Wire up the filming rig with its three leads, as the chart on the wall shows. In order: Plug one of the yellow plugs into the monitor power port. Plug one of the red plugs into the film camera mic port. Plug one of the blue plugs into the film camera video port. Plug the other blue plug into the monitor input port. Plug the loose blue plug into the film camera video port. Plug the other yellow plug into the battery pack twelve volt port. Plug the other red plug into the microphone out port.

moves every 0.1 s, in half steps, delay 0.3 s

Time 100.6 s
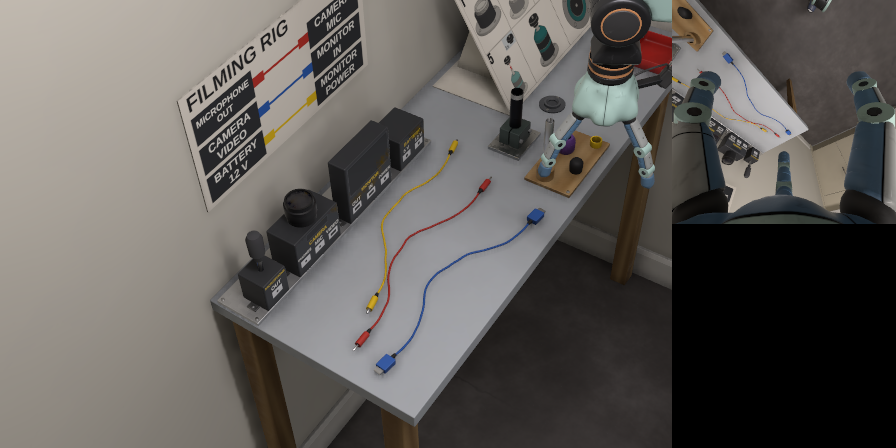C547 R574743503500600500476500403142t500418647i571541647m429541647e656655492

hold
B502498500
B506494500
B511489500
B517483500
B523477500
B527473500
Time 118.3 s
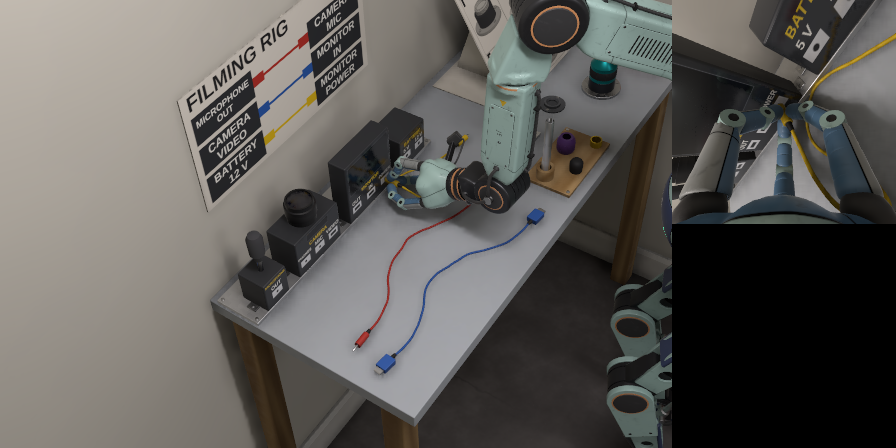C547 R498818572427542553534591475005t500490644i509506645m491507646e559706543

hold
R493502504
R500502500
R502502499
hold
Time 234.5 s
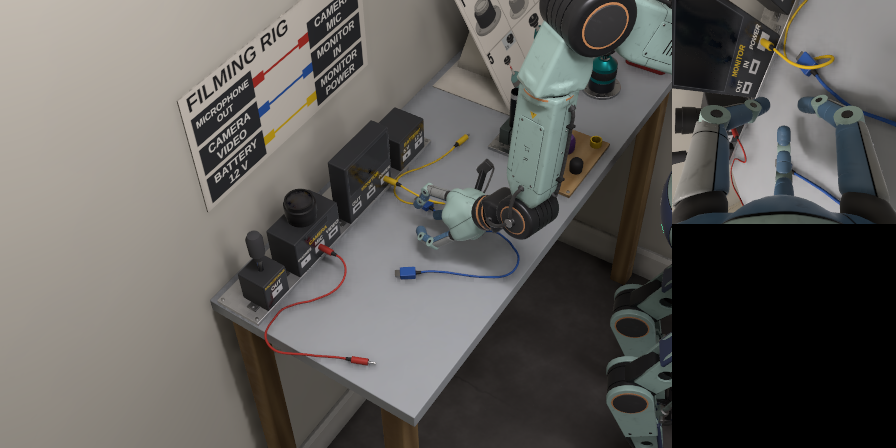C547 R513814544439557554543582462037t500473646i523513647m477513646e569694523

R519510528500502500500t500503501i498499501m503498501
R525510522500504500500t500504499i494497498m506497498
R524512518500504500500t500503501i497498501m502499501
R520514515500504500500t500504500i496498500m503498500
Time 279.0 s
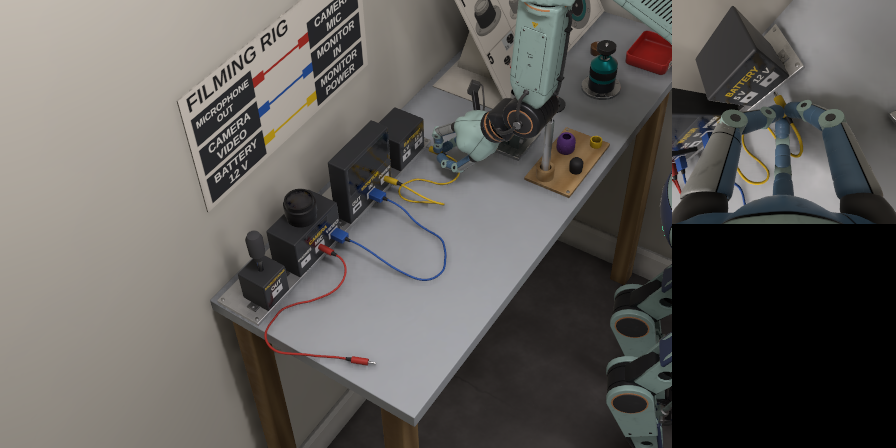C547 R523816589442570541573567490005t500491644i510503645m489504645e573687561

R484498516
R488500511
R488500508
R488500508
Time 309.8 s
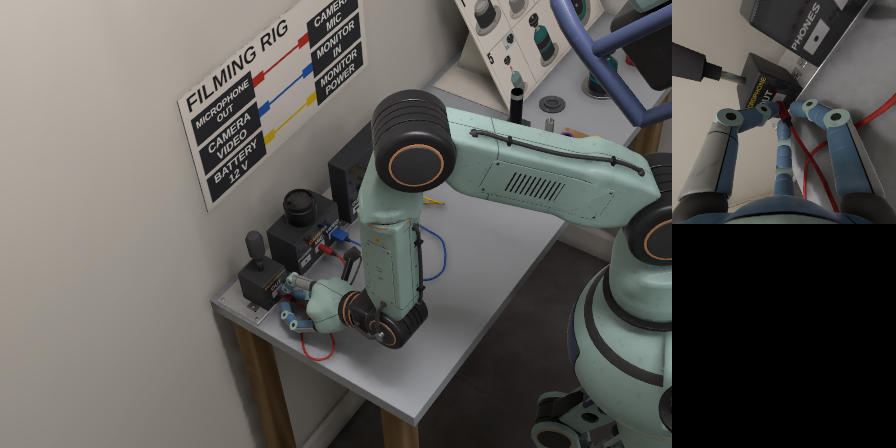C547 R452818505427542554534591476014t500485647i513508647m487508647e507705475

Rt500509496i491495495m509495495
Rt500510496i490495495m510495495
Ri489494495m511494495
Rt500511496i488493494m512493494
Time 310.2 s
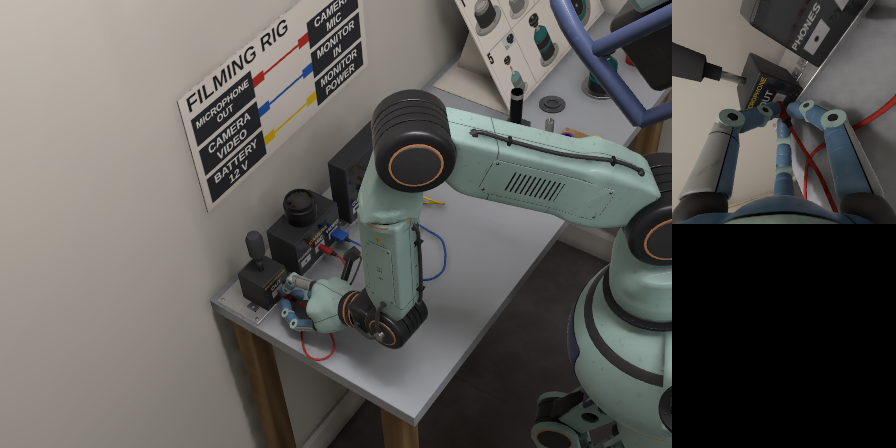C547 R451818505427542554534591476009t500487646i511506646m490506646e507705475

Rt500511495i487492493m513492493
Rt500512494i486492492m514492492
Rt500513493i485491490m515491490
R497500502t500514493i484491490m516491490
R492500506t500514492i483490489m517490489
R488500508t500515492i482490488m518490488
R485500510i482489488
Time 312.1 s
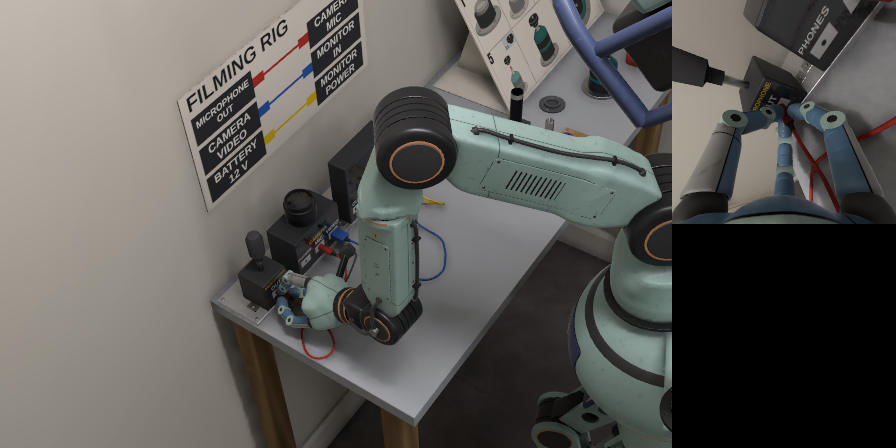C547 R450817506427542554534591476006t500491645i510508646m491507646e507705477

hold
hold
Rt500509495i487492492m513492492
Rt500501500i499500500m501500500
Rt500498500i502501500m498501500
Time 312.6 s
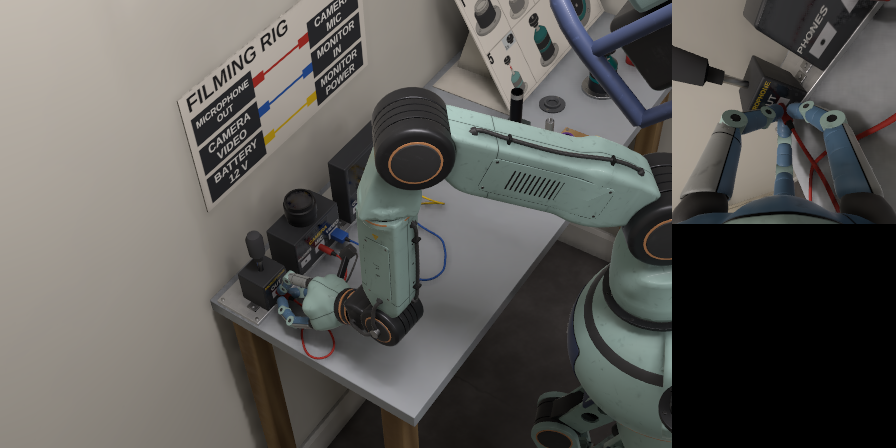C547 R450817506427542554534591476010t500489646i512508647m489507647e507705476

Rt500496500i503502500m497502500
Rt500494499i505503499m494503499
Rt500492501i505503500m494503500
Ri504502500m496502500
Rt500497501
R502494499t500499500m499500500
R505486494496502498500t500498500
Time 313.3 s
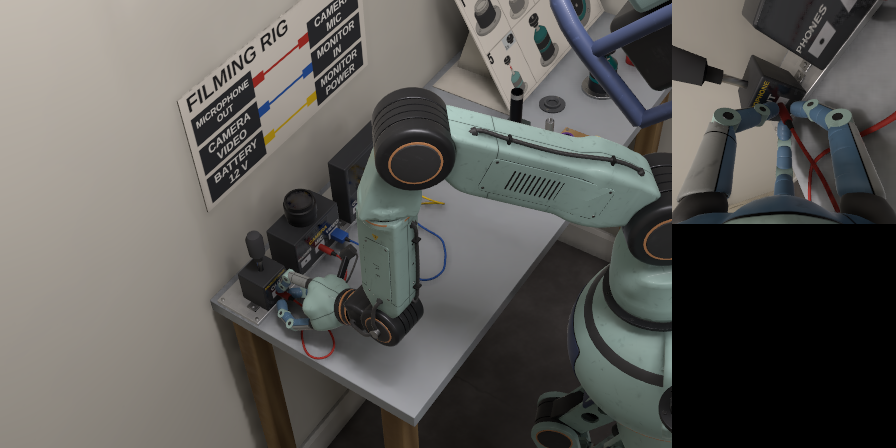C547 R450818506427542554534591476021t500482646i516510646m484510646e507705476

R510472490495506496500t500497500i502500500m498501500
R515456487495508493500
R524444481493508490500t500491500i509505500m491505500
R534434475492508491500
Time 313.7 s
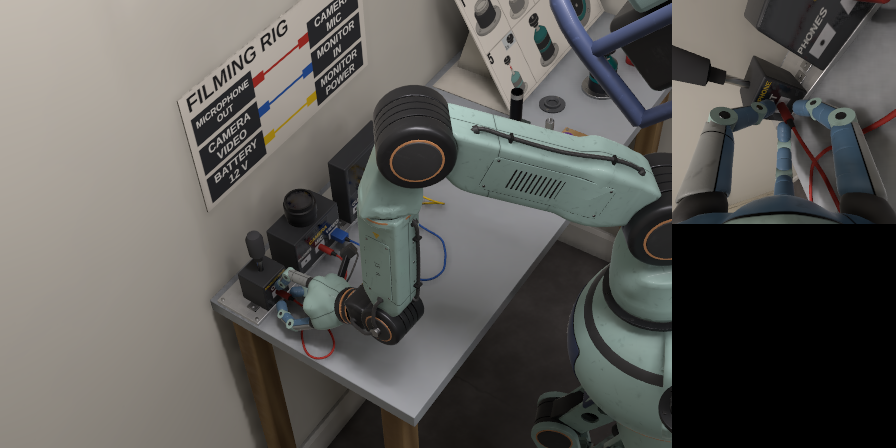C547 R451816505428544554535590474025t500480646i517511646m483510646e509701475

R545430470492510491500t500489500i510506500m490506500
R556432464493510490500t500486500i512507500m487507500
R561442465493510490500
R559456469494508492500i507504500m493504500
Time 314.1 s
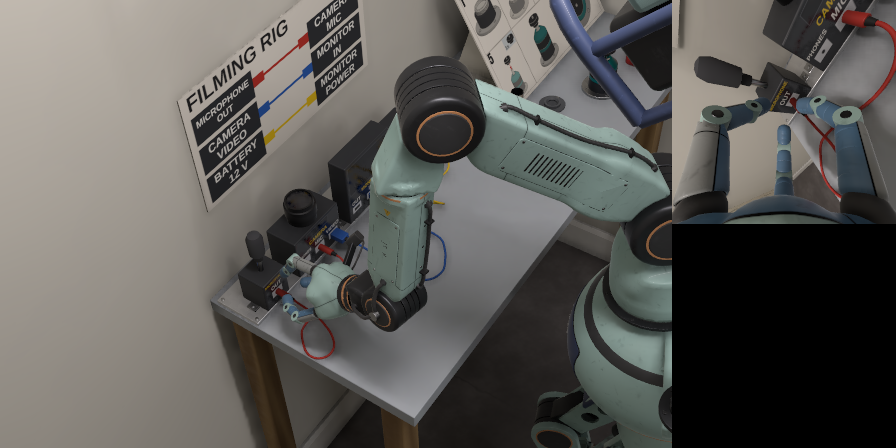C547 R459801500435551556538586466044t500470646i526515646m474515646e521685472

R541472479497506495500
R519488492
hold
hold
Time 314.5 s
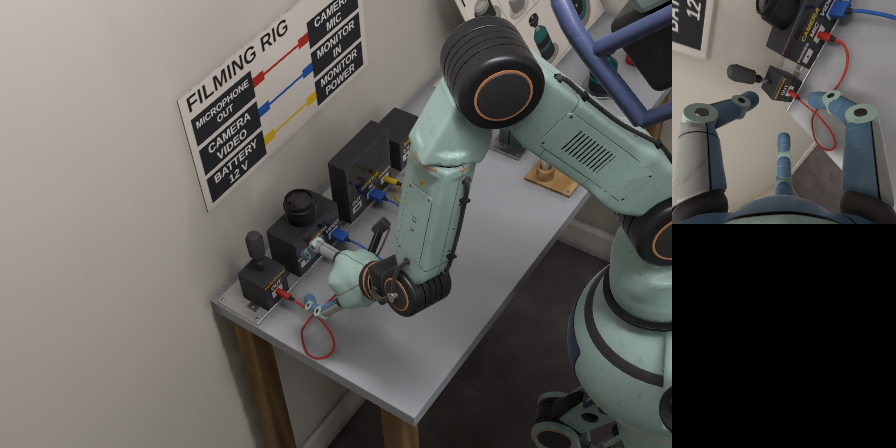C547 R470791494441557557541582461066t500459646i535520646m465520646e534673469

R500500500
hold
hold
hold
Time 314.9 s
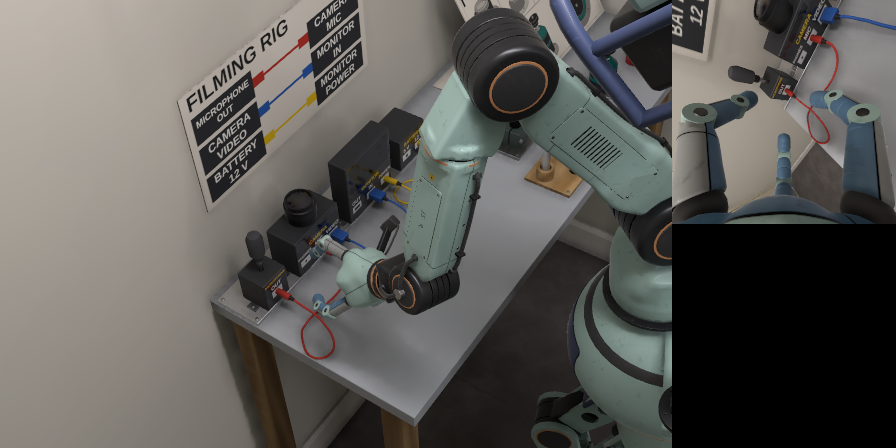C547 R471791493442557557541582460067t500458646i536521646m464521646e534673469

hold
hold
hold
hold
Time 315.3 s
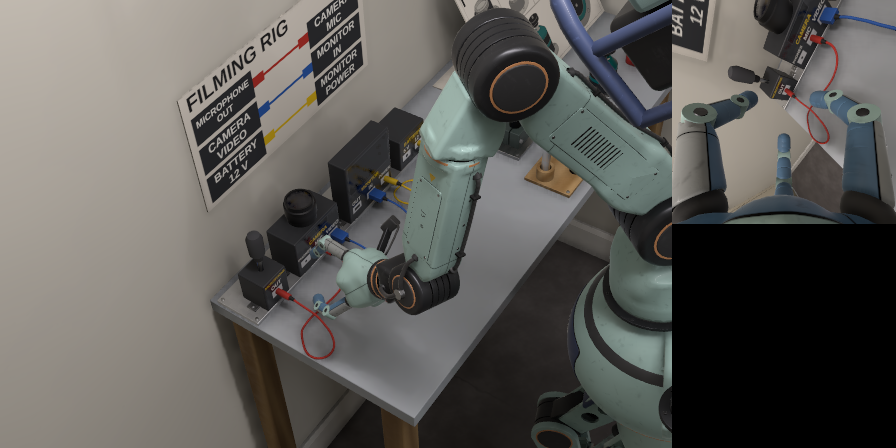C547 R471791493442557557541582460067t500458646i536521646m464521646e534673469

hold
hold
hold
hold
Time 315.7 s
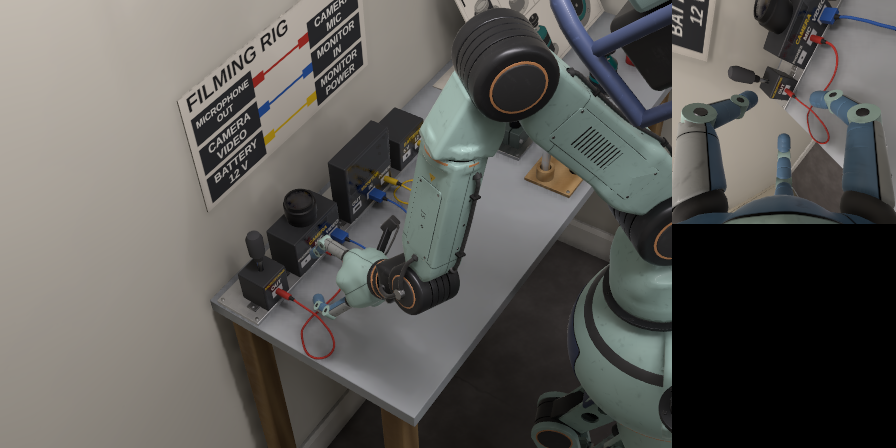C547 R471791493442557557541582460067t500458646i536521646m464521646e534673469

done
